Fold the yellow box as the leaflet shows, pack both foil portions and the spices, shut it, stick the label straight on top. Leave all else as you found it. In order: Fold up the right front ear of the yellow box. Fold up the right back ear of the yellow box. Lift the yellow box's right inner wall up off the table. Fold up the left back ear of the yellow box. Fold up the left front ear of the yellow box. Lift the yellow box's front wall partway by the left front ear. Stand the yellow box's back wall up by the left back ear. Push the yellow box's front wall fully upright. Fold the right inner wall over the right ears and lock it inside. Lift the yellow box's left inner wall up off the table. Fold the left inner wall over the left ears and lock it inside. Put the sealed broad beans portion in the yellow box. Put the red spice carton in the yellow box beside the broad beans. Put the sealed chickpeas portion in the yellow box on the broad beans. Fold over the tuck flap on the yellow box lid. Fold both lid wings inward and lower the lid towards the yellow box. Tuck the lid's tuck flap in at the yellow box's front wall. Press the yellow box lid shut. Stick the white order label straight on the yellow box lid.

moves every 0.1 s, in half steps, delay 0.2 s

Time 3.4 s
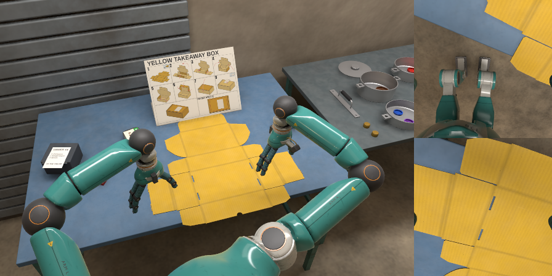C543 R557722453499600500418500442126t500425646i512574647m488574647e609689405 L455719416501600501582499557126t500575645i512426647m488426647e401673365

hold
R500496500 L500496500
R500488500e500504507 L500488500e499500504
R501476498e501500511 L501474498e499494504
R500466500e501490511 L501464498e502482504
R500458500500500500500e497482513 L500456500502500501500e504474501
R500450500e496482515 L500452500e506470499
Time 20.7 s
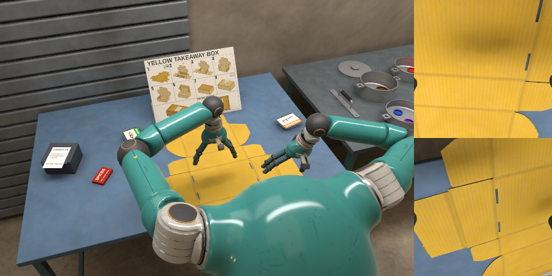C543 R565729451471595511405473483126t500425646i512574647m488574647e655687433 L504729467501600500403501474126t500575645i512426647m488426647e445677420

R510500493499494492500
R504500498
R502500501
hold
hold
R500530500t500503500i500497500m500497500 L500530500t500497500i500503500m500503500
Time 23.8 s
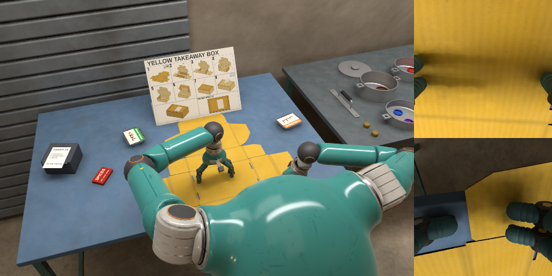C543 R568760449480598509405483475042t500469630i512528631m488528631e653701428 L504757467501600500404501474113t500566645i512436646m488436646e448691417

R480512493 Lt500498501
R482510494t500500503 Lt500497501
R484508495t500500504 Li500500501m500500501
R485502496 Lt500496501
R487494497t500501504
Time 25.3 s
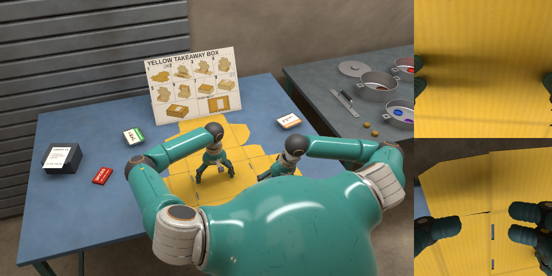C543 R556747445480598509405483475040t500472630i512529631m488530631e641703437 L504757467500600501403501474115t500568645i512436647m488436647e448691417

R434518485
R437532484
R447542487t500499500 L501518498t500491502m500501500
R456546489 Lt500490502i500501500
R469542491
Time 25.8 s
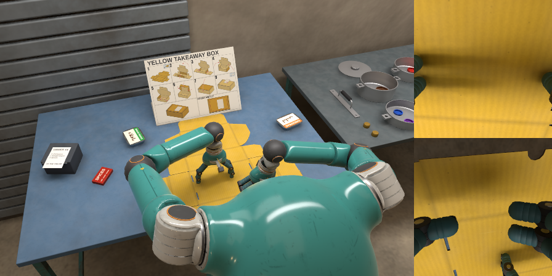C543 R537750440480598509405483475043t500470630i512529631m488530631e622710443 L503757467500600501403500474115t500567645i512435647m488435647e448691417

R481532495 Lm500501500
R493518500 Lt500489502
R497504500
R500470503 Lm500502500
R502434504 L501518498500500497500t500488502i500502501
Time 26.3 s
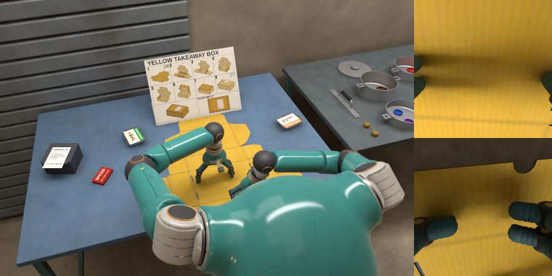C543 R531758438480598509405483475043t500469630i512529631m488530631e615715442 L503757467500600500403500474115t500567645i512435646m488435646e448691417

R506414505
R514410505e499440537 Lm500502501
R545428517e541434529 Lt500488502i500503501
R580454534 Lm500502501
R593480556 Lt500488502i500504501
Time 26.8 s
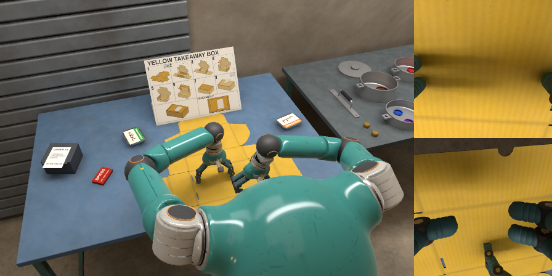C543 R533739439480597510405483475044t500469630i512529631m488530631e614707448 L503757467500600500403500474114t500566645i512434646m488435646e448691417

R587494577
R567504597 Lm500503501
R545510610 Lt500487503i500504501
R524516617
R509520620e483506509 Li500505501
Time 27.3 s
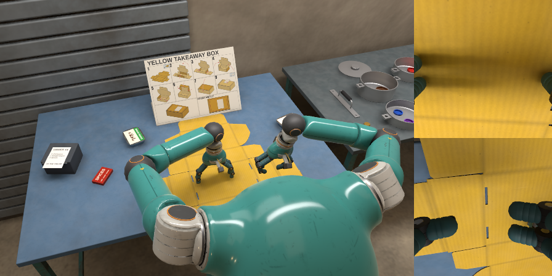C543 R555735458480598509405483475044t500469630i512529631m488530631e638694444 L503757467500600501403500474114t500566645i512435646m488436646e448691417

R497522619e463516515 Lt500486503
R493526618 Li500505502
R488536614
R483548605
R481548584 Li500505501m500503501
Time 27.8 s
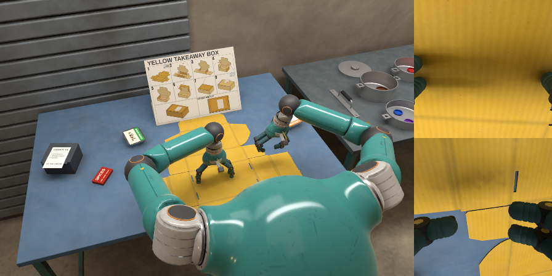C543 R557741490480598508405482475044t500469630i512529631m488530631e633695446 L503757467500600501403500474114t500566645i512435646m488436646e448691417

R484544561
R489528534 Lt500486502
Li500506501
R498502503
Lt500486502
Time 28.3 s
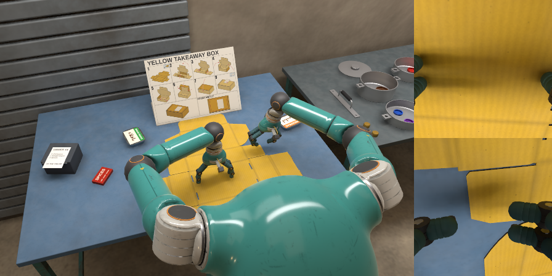C543 R553750507480598509405482475044t500469630i512529631m488530631e620697451 L503757467500600501403500474113t500566645i512435647m488436647e448691417

R499498502 Lm500502501
R499466502
R500428500
R505410486 Lt500486503
R510414464
R518448433
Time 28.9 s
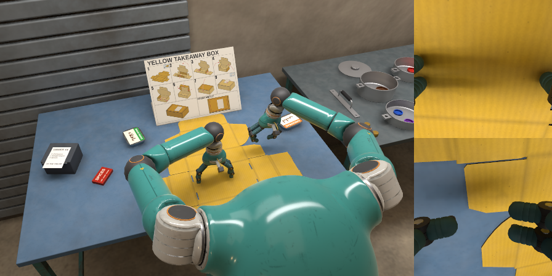C543 R553742506480597509405483475044t500469630i512529631m488530631e621694452 L503757467500600501403500474112t500565645i512436646m488436647e448691417

R526486407
R531508393
R530510392 Li500504502
R530512392 Lt500487503
R530510392 Lt500487502
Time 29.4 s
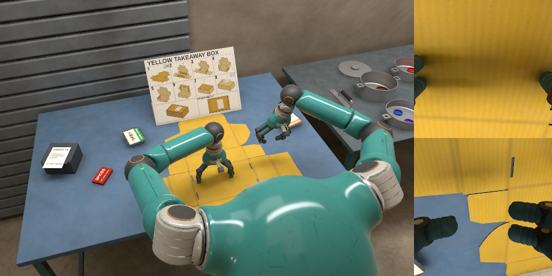C543 R559731486480597510405483475044t500469630i512529631m488530631e635691447 L503757467500600501403500474111t500565646i512437647m488436647e448691417

R530512392497502500500
R529514396 Lt500488502
R522530419 Li500503501
R515550444 Lm500501500
R507558470
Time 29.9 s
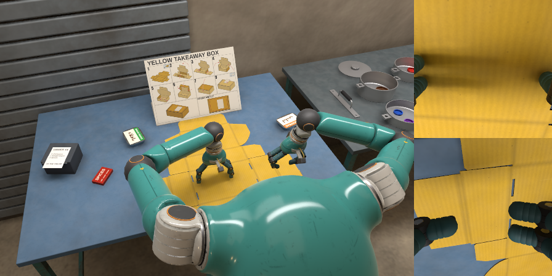C543 R566734457480597510405483476044t500469630i512529631m488530631e650692436 L503757467500600500403500474111t500564646i512437647m488436647e448691417

R502558491
R499550502 Lt500489502i500503500
R500538503
R500522503
hold
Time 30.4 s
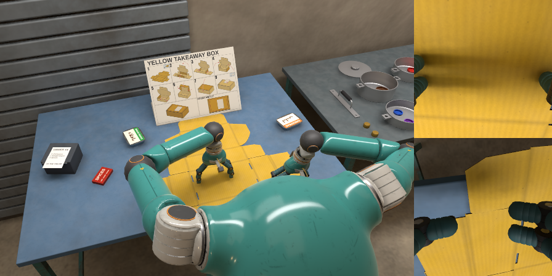C543 R568746448480598509405483476044t500469630i512529631m488530631e653698430 L503757467500600500403500474111t500564646i512436647m488437647e448691417

Lm500500499
R500500503 Li500502501m500499500
Lt500490501
Li500502501
hold
R499502504 Lt500491502
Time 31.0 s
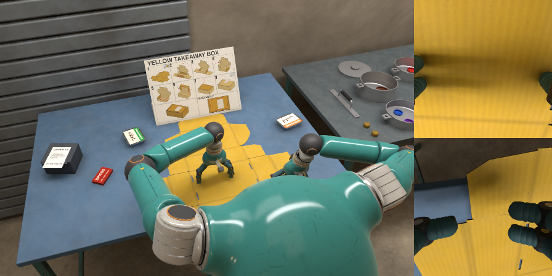C543 R568750449480598509405483476044t500469630i512529631m488530631e653699429 L503757467500600500403500474111t500564646i512436647m488436647e448691417

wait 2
Lt500491502
hold
R500512500 Li500501500
R497532498
R495548496
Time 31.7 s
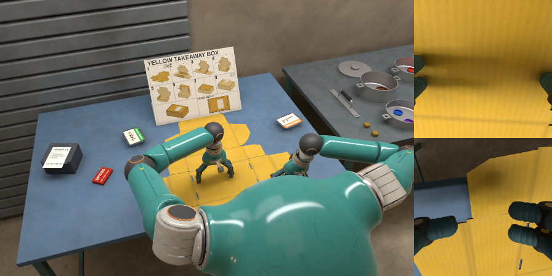C543 R568750449480598509405483476044t500469630i512529631m488530631e653699429 L503757467500600501403500474111t500565645i512437647m488436647e448691417

R496554499 Lt500492503
R494546498 Li500501501
R490530497
R485518496 Lt500492502i500500501m500499500
R481516495
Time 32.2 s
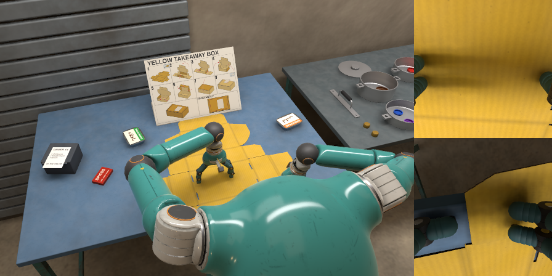C543 R567761448480598509404483476043t500469628i512529631m488530631e652705427 L503757467500600501403500474111t500565646i512437647m488437647e448691417

R479516494t500500504
R482514494i500501500 Lt500493501i500499500
R486510495t500500505
R488504496t500501505
R488494496 Li500498500
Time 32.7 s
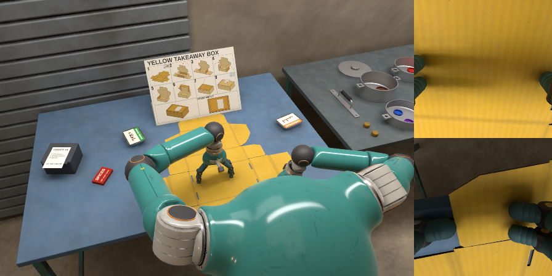C543 R564761448482598510404485476044t500469627i512529631m488530631e648708428 L503757467500600501403500474112t500565646i512437647m488436647e448691417

R490486497t500504504
R490476497t500506501 Lt500493501
R487466497
R478460496t500509497
R468456493t500510496 Lt500494502i500497500
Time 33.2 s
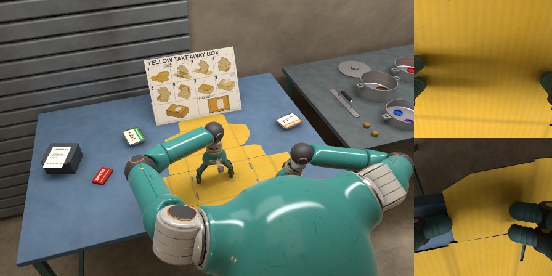C543 R563758447481598509404484476050t500463634i512530631m488530631e647707430 L503757467500600500403500474112t500565646i512437647m488436647e448691417

R454456490t500512495 Lt500493502
R440462487t500513495
R438474485t500501498
R435490483t500496500
R435510483 Lm500501500
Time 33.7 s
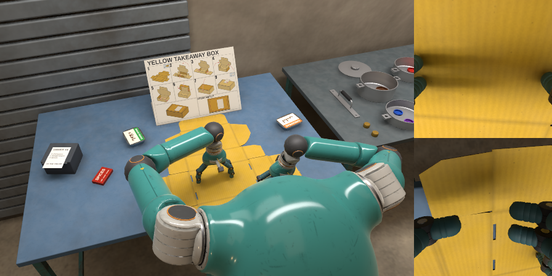C543 R554747445480598509405483476039t500473630i512530631m488530631e638707437 L503757468500600501403500475113t500566645i512435647m488435647e448691417

R437524484
R440536487
R447546487t500499500
R460546490 Li500499499
R472542494 Lt500492502i500500499
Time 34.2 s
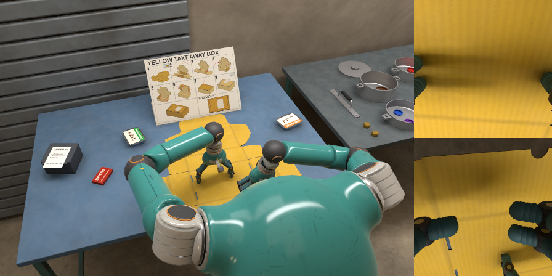C543 R537750440480598509404483476043t500470629i512530631m488530631e620713442 L503757468500600501403500475113t500566645i512435647m488436647e448691417

R485530496
R494516498
R499488502
R503452502 Li500500501
R505424504
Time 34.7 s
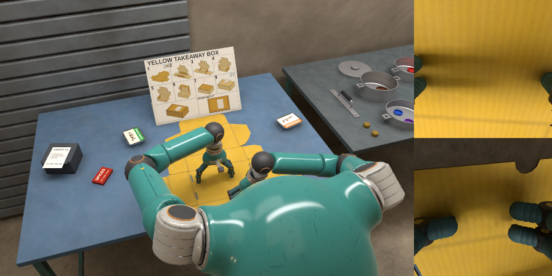C543 R530759438480598509404483476044t500469629i512530631m488530631e614718440 L503757468500600501403500474113t500566645i512435646m488436646e448691417

R506410505e493438545 Lt500491502
R527416511e520408553 Li500501500
R565438524e568416529
R588466542e604444496
R593488563
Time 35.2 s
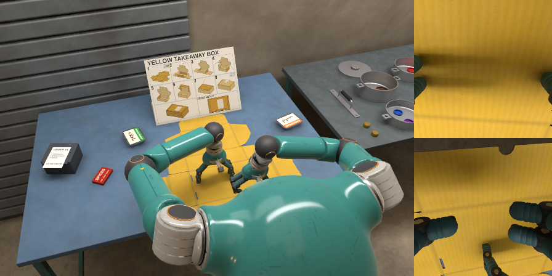C543 R533740439480597510405483476044t500469629i512530631m488530631e614705449 L503757468500600501403500474113t500566645i512435646m488436646e448691417

R578500585 Li500502501m500501501
R558508602
R537514614e527492488
R517518619e497506500
R504522619 Lt500490503
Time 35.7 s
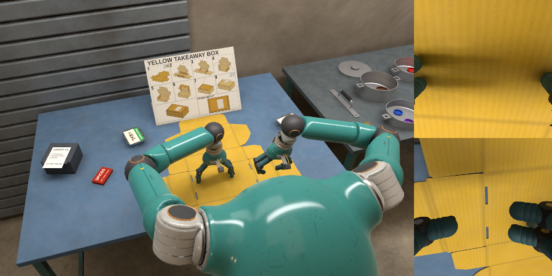C543 R554736458480598509405483476044t500469629i512530631m488530631e639692444 L503757468500600501403500474113t500566645i512435646m488436647e448691417

R496524620
R491532617 Li500502501
R485542612 Lt500490502
R483548595
R483548572
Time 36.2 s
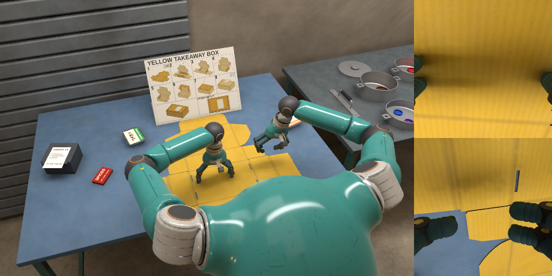C543 R556741489480598508405482476044t500469629i512530631m488530631e632694447 L503757468500600501403500474113t500566646i512435647m488436647e448691417

R486538547 Li500503500
R493520522
hold
hold
Li500502501
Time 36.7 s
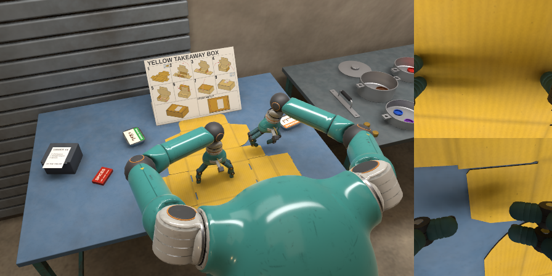C543 R553751506480598509405482476044t500469629i512530631m488530631e621696451 L503757468500600501403500474113t500566646i512436646m488436647e448691417

R499502502 Lt500490501
hold
hold
R499502502 Lm500502500
hold
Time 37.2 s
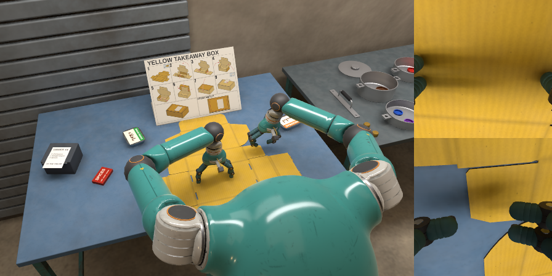C543 R553751506480597509405482476044t500469629i512530631m488530631e621696451 L503757468500600501403500474113t500566645i512436647m488436647e448691417

R499502502 Lt500490502i500502501
R499502502
R499498502
R499466502
R500428500 Lt500490503
R504406488 Lm500501500
R510412467
R517444435 Lm500499500
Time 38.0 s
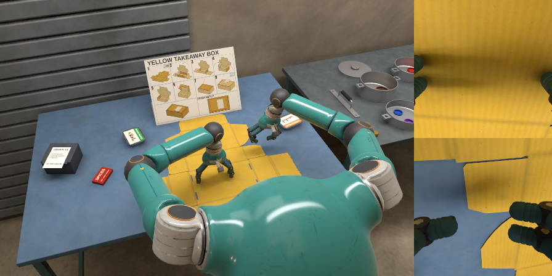C543 R553743506480597509405482476044t500469629i512530631m488530631e621693452 L503757468500600501403500474112t500566645i512436647m488436647e448691417

R526484407 Lm500499500
R529508393 Li500501500
R528510391
R528510391500502500500e561498463
R528510391
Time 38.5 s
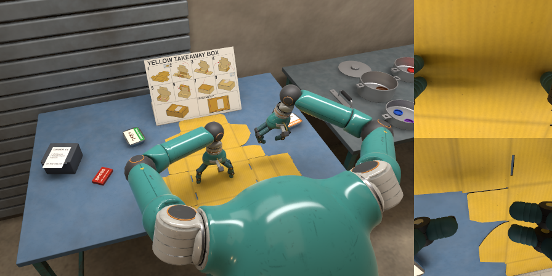C543 R558731487480597510405483476044t500469629i512530631m488530631e635690448 L503757468500600500403500474112t500566646i512436647m488436647e448691417

R528512391497500500500 Li500501501
R527516392
R521530413497500500500 Lt500490502
R514548443
R507560470
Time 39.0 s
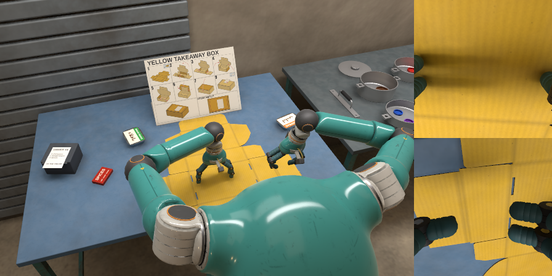C543 R565733459480597510404483476044t500469629i512530631m488530631e649689437 L503757468500600501403500474113t500566646i512436646m488436646e448691417

R503558490
R500550500 Lt500491502
R499538502
R499522502
R500508503
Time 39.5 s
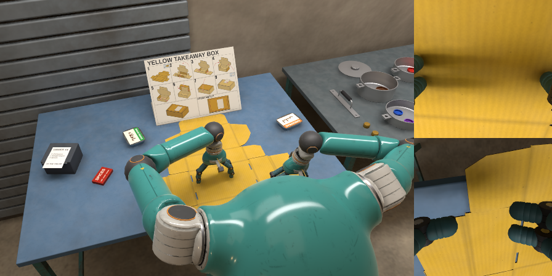C543 R567746448480598510404483477044t500469629i512530631m488530631e653696431 L503757468500600500403500474112t500565646i512436647m488436646e448691417

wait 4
Lt500491501
R502500501
Li500501500
hold
hold
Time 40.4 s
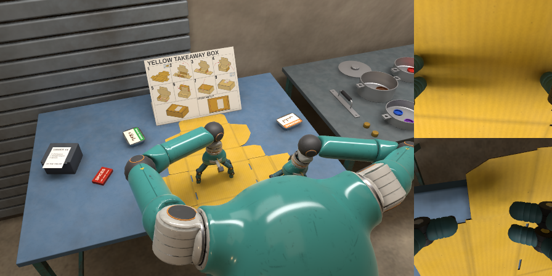C543 R567750448480598510404483477044t500469629i512530631m488530631e653697431 L503757468500600500403500474113t500565645i512436647m488436646e448691417

R497524500 Lt500491502
R496546499
R497554498
R497548498 Li500501501
R491536496
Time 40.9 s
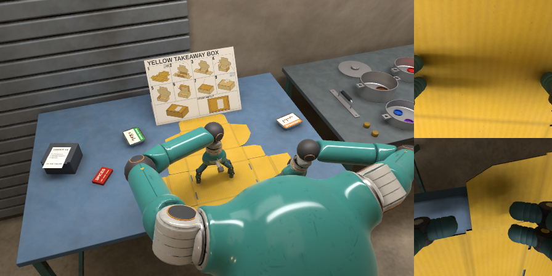C543 R567756447480598510404483477044t500469629i512530631m488530631e652700430 L503757468500600501403500474113t500566645i512436646m488436646e448691417

R485522496
R481518495 Lt500491503
R481516495t500500504
R481514495
R484514495t500500505 Li500500501
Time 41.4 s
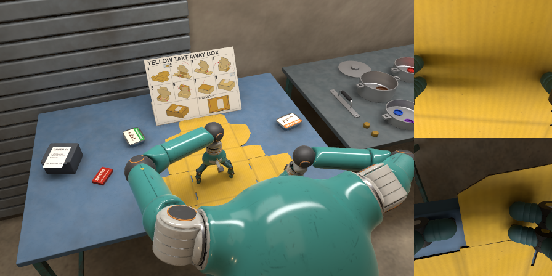C543 R565761447482598510404484477044t500469626i512530630m488530631e650704429 L503757468500600501403500474113t500566645i512436647m488436646e448691417

R486506495t500500505
R488498496t500501506
R490490497
R490482497t500505503
R487470497t500506500
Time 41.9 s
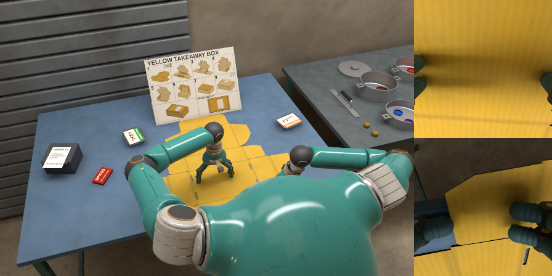C543 R563760446482598510404485477048t500465631i512530631m488530631e647705431 L503757468500600500403500474113t500566646i512436647m488436646e448691417

R482462497t500508498
R471458495t500510497 Lt500491502i500499500
R460456492t500511496
R446458489t500512495
R433466486t500512495
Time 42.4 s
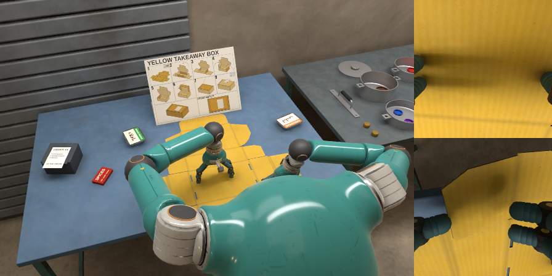C543 R559751445481598510404484477050t500463634i512530631m488530631e645703434 L503757468500600501403500475113t500566646i512436647m488436646e448691417

R425486483t500511495
R421506482t500510497
R423532479 Lt500491501i500499499
R431550478
R441546485t500496505 Lt500491501
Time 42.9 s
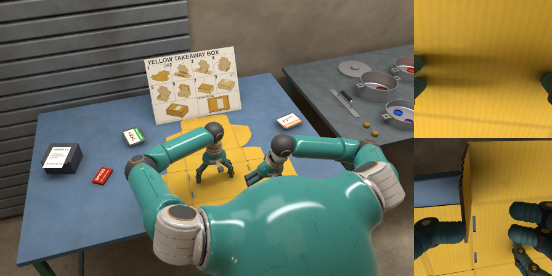C543 R542744442481598510404484476034t500479622i512530631m488530631e627706443 L503757468500600501403500475113t500566646i512436647m488436646e448691417

R453544489t500495504
R468544493t500494504 Lt500491502
R480536497t500494503
R490522500t500494502 Li500501501
R497504500 Lm500501501
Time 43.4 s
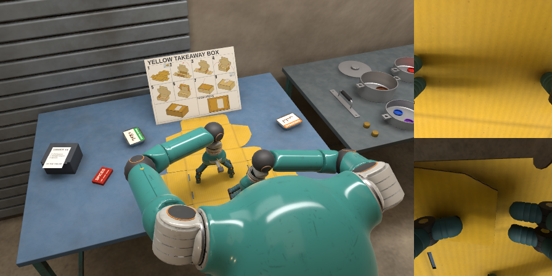C543 R530757438480598510404483477040t500473630i512530631m488530631e614715442 L503757468500600501403500475113t500566645i512435646m488435646e448691417

R500472500t500496502 Lt500490502
R503436502t500496502
R506410505
R517408508t500499500e501438541 Lt500490503
R549430518t500502498e544434531
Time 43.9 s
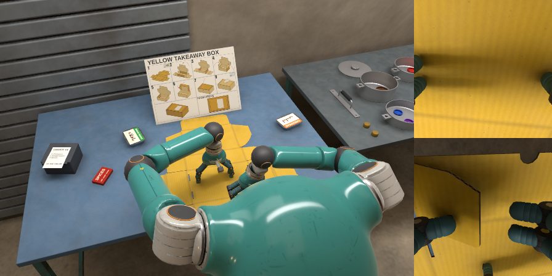C543 R529752438480598510404483477045t500467631i512530631m488530631e612713444 L503757468500600501403500475113t500566645i512435647m488436647e448691417

R581456532e588448504
R594480554
R589496575 Lt500490502m500501500
R568506595
R546512608 Li500501500
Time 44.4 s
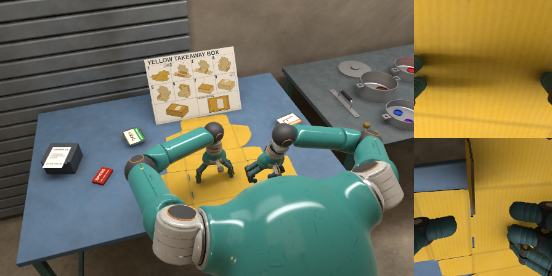C543 R544735445480597510404483477044t500468630i512530631m488530631e627699447 L503757468500600501403500475113t500566646i512436647m488436647e448691417

R526518618
R512520620e485506506
R500522618e466514514
R494528619
R490538616 Li500502501
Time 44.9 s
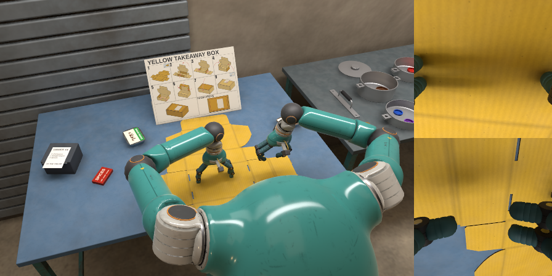C543 R556739476480598509404482477044t500469629i512530631m488530631e638694444 L503757468500600501403500475113t500566646i512436646m488436646e448691417

R485546605
R484548581
R485544559
R491528531
hold
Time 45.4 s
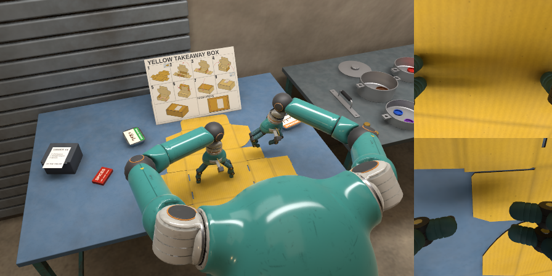C543 R554749503480597509404482477044t500469629i512530631m488530631e624697450 L503757468500600501403500475113t500566646i512436646m488436646e448691417

hold
hold
R499502502 Lt500489501
hold
R497516498500504500500 L501520498
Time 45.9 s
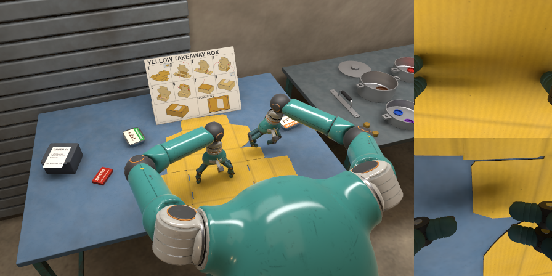C543 R553751505480597510404482477044t500469629i512530631m488530631e621697451 L503757468500600501403500475113t500566646i512436646m488436646e448691417

R491542488500508500500 L500522500
R490556487500510500500 Lt500489502
R490552493
R487536497 Lt500489503i500503501m500502501
R482518497
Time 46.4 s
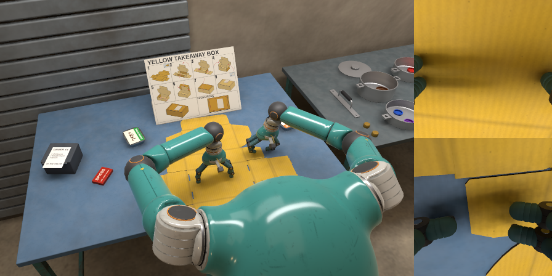C543 R552759503480597511403482482044t500469629i512530631m488530631e620701449 L503757468500600501403500475113t500566645i512435646m488436646e448692417

R478516496t500500502
R478514496497500500500t500500503
R482508497
R488500496t500501504 Lt500488503
R490492497
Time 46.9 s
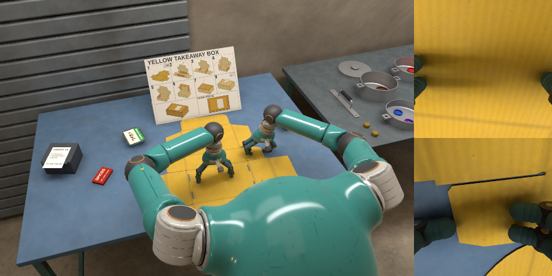C543 R548761503482598511403484483045t500468628i512530631m488530631e617703449 L503757468500600501403500475113t500566645i512436647m488436647e448691417

R491484498t500504502
R488474499t500505500
R483464499t500507499
R474458498t500508497
R465456496t500509496
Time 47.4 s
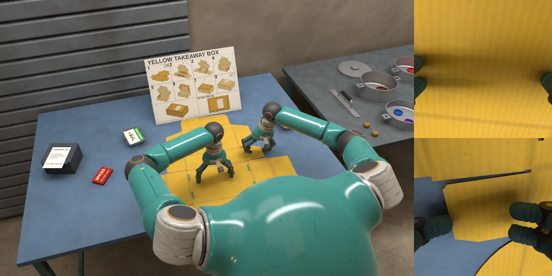C543 R547756502482598511403484483049t500464633i512530631m488530631e617701450 L503757468500600501403500475113t500566646i512436647m488436647e448692417

R450458492t500511496
R434464487t500511496 Lm500501500
R422478483t500512496
R417504480t500511498 Lt500488502
R419530481 Li500501501
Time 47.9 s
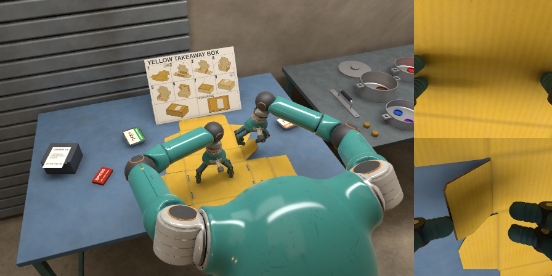C543 R538743501482598512403484483045t500468628i512530631m488530631e611696453 L503757468500600501403500474111t500566646i512437647m488437647e448691417

R429546484t500499506 Li500501501m500499500
R439538491t500498504
R448542493t500497503
R458548493t500496502 Lt500490502
R472542497t500496501 Li500501500
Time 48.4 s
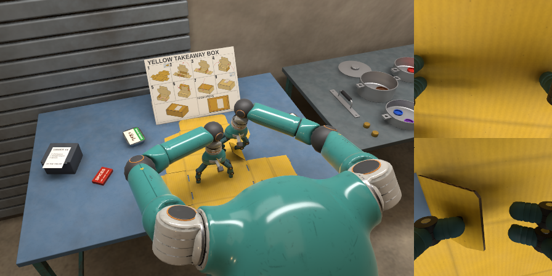C543 R519751497481598510403483482038t500475629i512530631m488530631e595699454 L503757468500600500403500474112t500565646i512436647m488436647e448692417

R486530499t500496501
R494516501t500496500
R499488502
R502454501t500497501 Lt500490502
R506420505 Lt500491502
